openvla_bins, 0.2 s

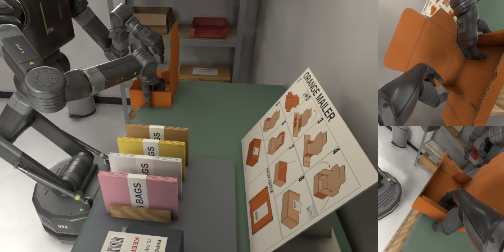R -152 -99 1086, -1 84 54, 12 -53 84, 51, tips 15 14 124, 21 79 126, 4 80 125, -12 81 122, -27 83 110. L -134 -284 1170, 30 66 69, -82 -19 54, 17, tips 15 -25 124, 15 -69 125, 6 -43 71, -10 -40 62, -22 -40 55. Base. Camera 1370, 1 -83 -56

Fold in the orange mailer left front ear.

128 128 128 128 128 128 146 128 128 128 128 129 128 128 128 128 128 128 128 128 128 128 118 110 145 89 118 136 70 128 131 128 128 125 128 128 128 129 128 128 129 129 129 130 128 128 128
